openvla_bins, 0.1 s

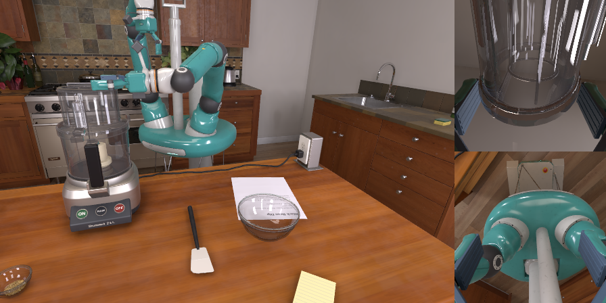R -323 -399 1080, -3 93 37, -90 -19 40, 96. L -358 -190 723, -98 7 -19, 20 38 -90, 96. Camera 493, 3 -93 -37

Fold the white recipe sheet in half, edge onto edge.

128 128 128 128 128 128 255 137 127 130 128 128 128 255
